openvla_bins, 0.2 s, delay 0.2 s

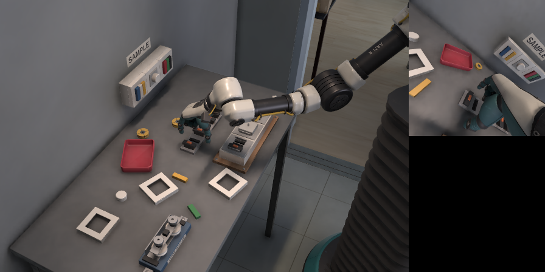R -32 -4 1431, 1 74 68, -89 -31 34, 55, tips 15 -1 125, 15 94 126, 7 43 74, -10 40 66, -22 39 59. Base. Camera 1042, 0 -73 -68

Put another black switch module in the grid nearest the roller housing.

128 128 128 128 128 128 147 128 128 128 128 128 128 128 128 128 128 128 128 128 128 128 128 128 128
